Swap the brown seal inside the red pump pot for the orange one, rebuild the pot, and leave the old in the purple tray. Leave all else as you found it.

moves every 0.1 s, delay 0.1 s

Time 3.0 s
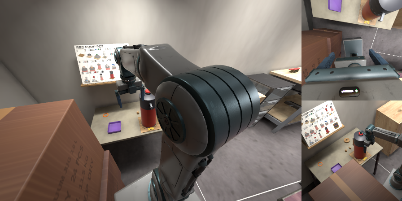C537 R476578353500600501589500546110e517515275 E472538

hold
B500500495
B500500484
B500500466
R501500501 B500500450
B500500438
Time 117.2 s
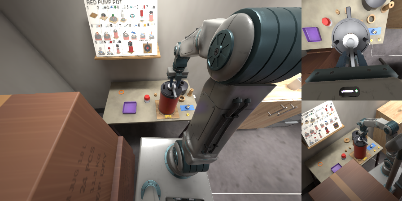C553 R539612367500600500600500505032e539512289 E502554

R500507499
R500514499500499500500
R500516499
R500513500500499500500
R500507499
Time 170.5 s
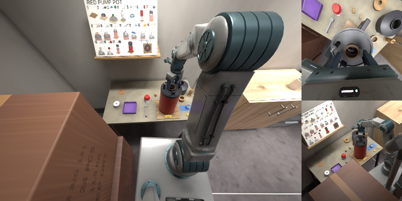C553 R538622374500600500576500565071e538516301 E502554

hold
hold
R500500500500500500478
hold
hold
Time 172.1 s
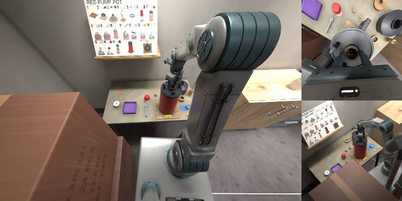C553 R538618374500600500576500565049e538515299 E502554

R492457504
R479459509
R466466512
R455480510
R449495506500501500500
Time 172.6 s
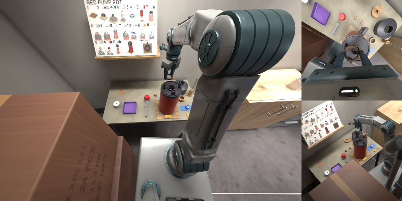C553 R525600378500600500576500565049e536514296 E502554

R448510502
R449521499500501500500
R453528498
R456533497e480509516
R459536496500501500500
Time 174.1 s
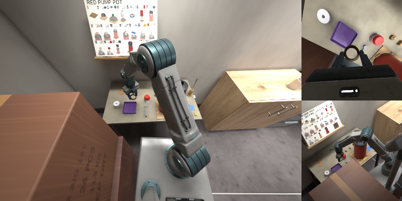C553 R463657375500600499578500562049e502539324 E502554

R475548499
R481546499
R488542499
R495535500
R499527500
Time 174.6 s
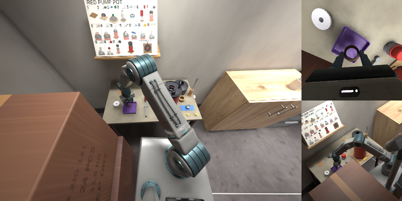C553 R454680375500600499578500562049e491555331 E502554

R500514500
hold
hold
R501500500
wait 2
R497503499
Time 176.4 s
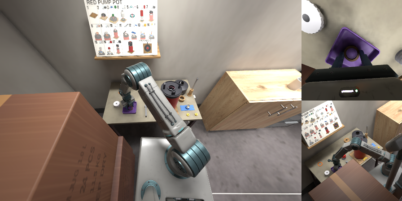C553 R452692375500600500578500562049e488564335 E502554

R500502500
R500504500
R500506500
R500506500
R500500500
hold
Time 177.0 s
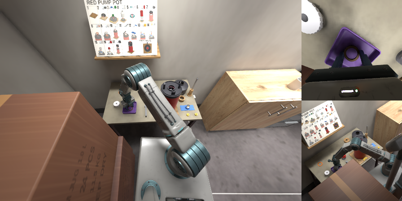C553 R452694375500600500578500562049e487565335 E502554

hold
hold
hold
hold
R500500500500501500517
hold
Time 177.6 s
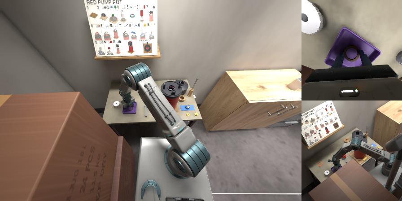C553 R452693375500600500578500562054e487565335 E502554

hold
hold
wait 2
R500487500
R500474500
R500467500
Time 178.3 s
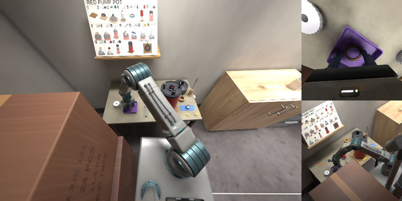C553 R452690375500600500579500562066e488561333 E502554

R499471501
R491478510501500501500
R483485521503499502503
R473490533505499503500
R466493541506500505500
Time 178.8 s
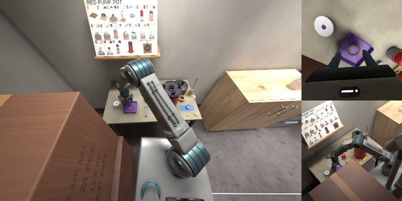C553 R447678381498600503578500562069e489559332 E502554

R462498545507500506500
R462504545508499507503
R464515541508499506500
R468524535507500506500
R477527524505500504500
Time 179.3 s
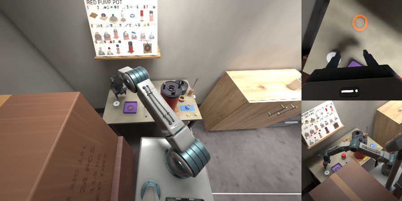C553 R428680403488598515578500563072e483579338 E502554

R487524514504500503500
R494514506
hold
R500500501
hold
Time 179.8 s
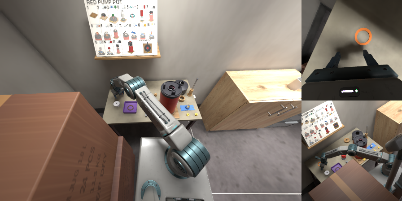C553 R423688408485597519578500563072e481587339 E502554

B501500500
B510500500
B524500500
B537500502
B541500504
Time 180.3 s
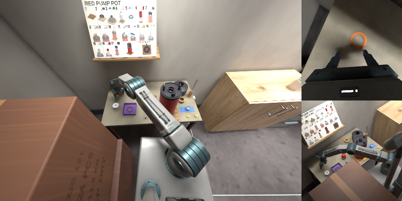C553 R423688408485597519578500563072e481587339 E502554

B534500505
B518500504
hold
hold
hold
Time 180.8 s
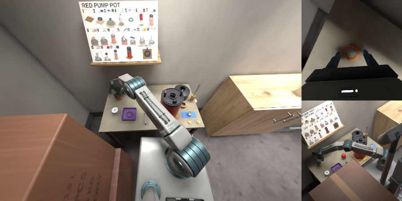C553 R423688408485597519578500563072e481587340 E502554

hold
hold
hold
hold
hold
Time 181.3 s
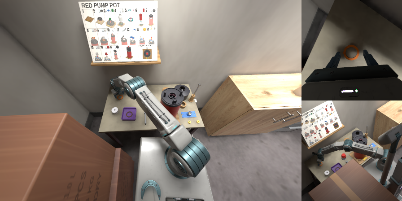C553 R423688408485597519578500563072e481587339 E502554

hold
hold
R499506499
R498511499
R498513499
R499511500
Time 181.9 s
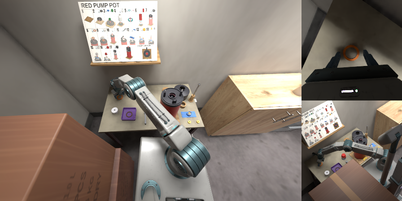C553 R423691408485597519578500563072e481590339 E502554

hold
R499502500
hold
R500500499500500500477
hold
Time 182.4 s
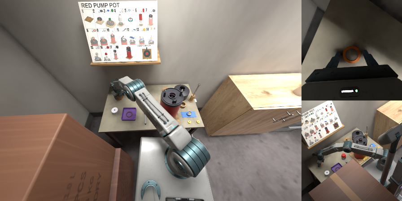C553 R422694408485597519578500563072e480592339 E502554

hold
R501500500500500500497
hold
hold
hold
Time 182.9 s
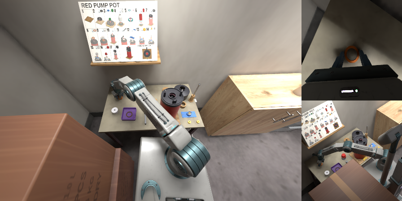C553 R422693408485597519578500563048e481591339 E502554

hold
R500495501
R500489501
R500487500
R500489499
R500494499
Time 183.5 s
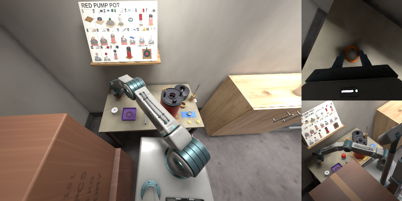C553 R422689408485597519578500563047e481588339 E502554

hold
hold
hold
B495500500
B483500500
B468500500
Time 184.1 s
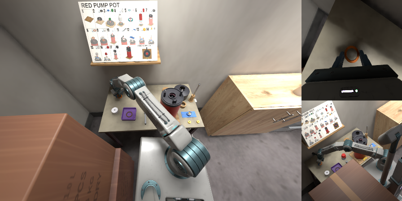C553 R422689407485597519578500563047e481588337 E502554

B459500499
B460500499
B472500499
hold
hold
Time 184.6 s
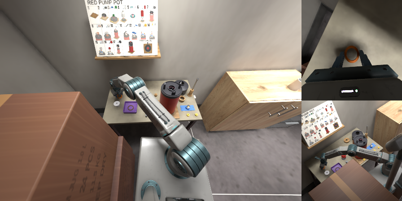C553 R422688408485597519578500563047e481588340 E502554

hold
hold
hold
hold
hold
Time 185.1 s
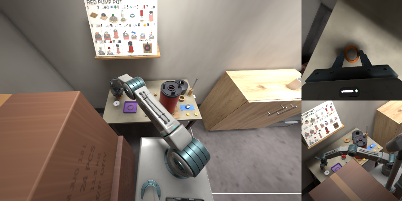C553 R422688408485597519578500563047e481588339 E502554

hold
hold
hold
R508490498
R517480496
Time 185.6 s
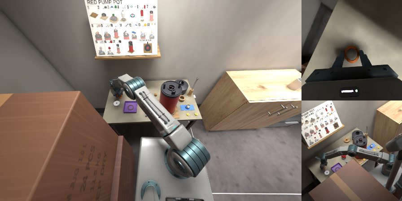C553 R423687407485597519578500563047e482586339 E502554

R527469495
R535465492500499500500
R538462491
R540461491499499500500
R539461491499498500500
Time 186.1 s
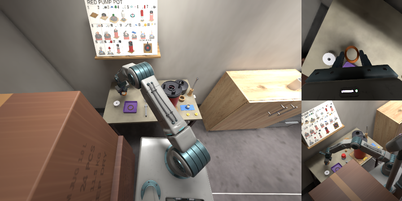C553 R441669404484597519577500564047e493561337 E502554

R539461491
R539460491
R539460490499499499500
R539461490499498499500
R539461491500498500500
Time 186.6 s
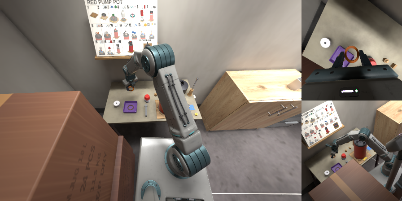C553 R462649399484597519575500566047e510540329 E502554

R538461491500498500500
R539461490
R539461489499498500500
R540461490
R540462490500499500500
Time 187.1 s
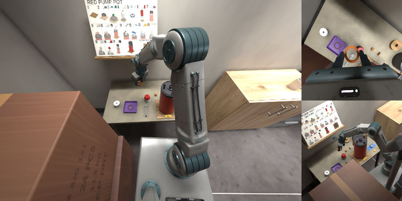C553 R482628393483597518573500568047e526525316 E502554

R540463489500499500500
R541464488499498500500
R542465488
R543467488
R544469487500499500500
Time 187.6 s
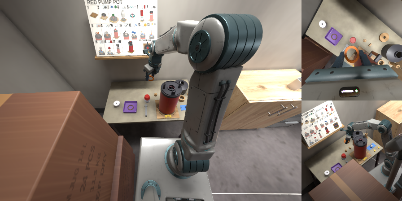C553 R504609387483597518572500569047e537516300 E502554

R546472486500498499500
R548476485
R549482484500499500500
R549489483
R542501486
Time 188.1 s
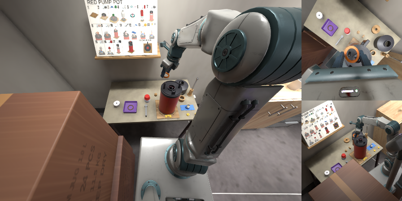C553 R529598379482597518570500571047e541512286 E502554

R531513489499499500500
R517525494
R506531498
R500531500
R500528500
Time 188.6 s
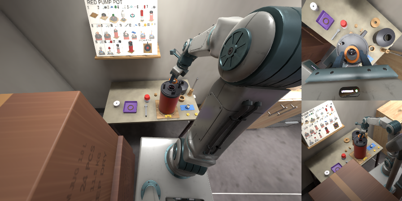C553 R538610376482597517570500572047e543512288 E502554

R500525499
R500521500
R499513500
R500505500
hold
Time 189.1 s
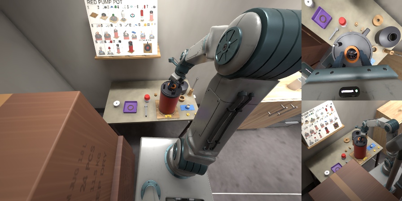C553 R537619376482597517570500572047e544514293 E502554

hold
R500500500
R500501500
R500503500
R500505500
R500505500
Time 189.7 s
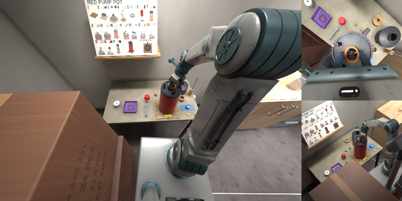C553 R538620376482597517570500572047e544514294 E502554

R500505500
R500505500
R500505500
R500504500
R500500500
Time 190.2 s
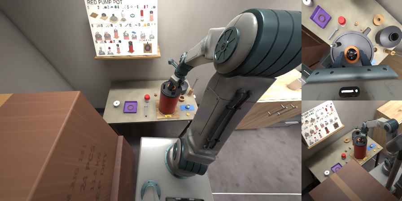C553 R538622376482597517570500572048e545514295 E502554

hold
hold
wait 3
R500500500500500500520
hold
hold
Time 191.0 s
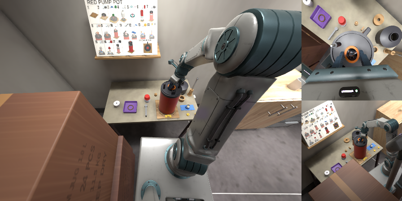C553 R538622376482597517570500572067e545514295 E502554

hold
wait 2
R500487500
R500474500
R500465500
R500464500
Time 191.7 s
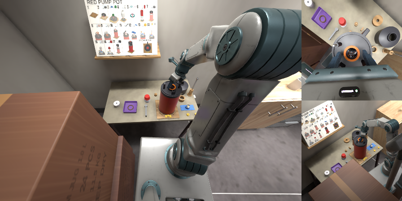C553 R538615376482597517570500572067e544513290 E502554

R496471500
R490481500
R475491500499499499500
R461497501
R451505501499498498500
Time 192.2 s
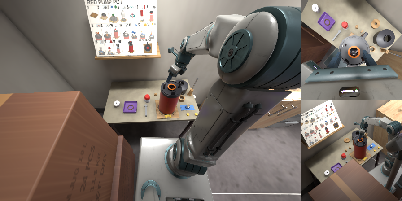C553 R530604376483597516569500572067e541512286 E502554

R448512502499498498500
R449519503498498498500
R450523504498498499500
R453528505498497498500
R455532506498497498500
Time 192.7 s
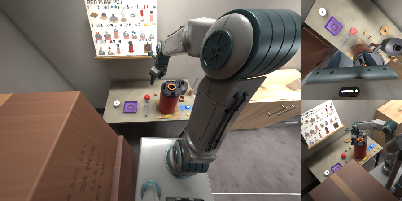C553 R504613377486598513567500574067e536515298 E502554

R457535506498497498500
R459536506498497498500
R460537506498497498500
R461538506498497498500
R461538506499497497500
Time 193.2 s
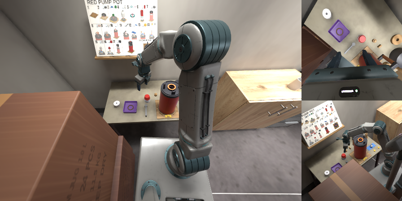C553 R482632381490599508563500578067e524525316 E502554

R459536505499497497500
R457535504498497498500
R457534504498497498500
R456532503499497498500
R454529502499497498500
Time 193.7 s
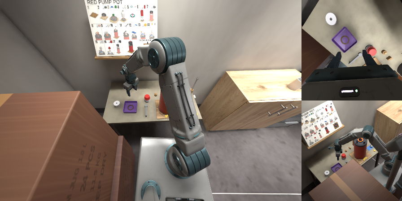C553 R459650383494600504558500581067e507541329 E502554

R453527501499497498500
R452526501499497498500
R452526500499498498500
R453527499499498498500
R457531499499498498500
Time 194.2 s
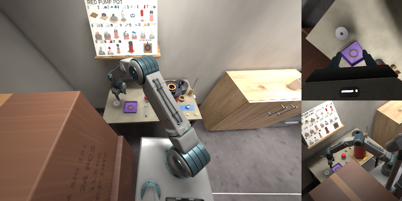C553 R434665384499600501554500584067e488562334 E502554

R464534498
R479532499500499500500
R493526500
R500515500
hold
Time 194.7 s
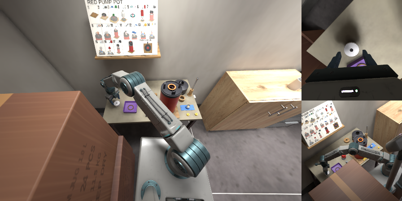C553 R422680383500600500552500585067e480577335 E502554

hold
hold
R500506500
R500512500
R500514500
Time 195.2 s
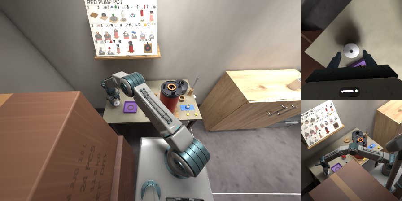C553 R422682383500600500552500585067e480579335 E502554

R500511500
R500506500
hold
hold
R500500500500500500478
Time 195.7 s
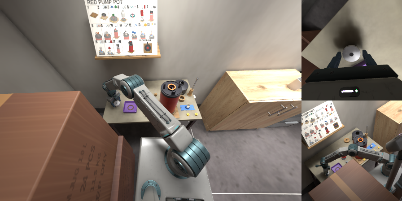C553 R422686383500600500552500585067e479581335 E502554

R500500500
hold
hold
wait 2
R500487500
R501474500
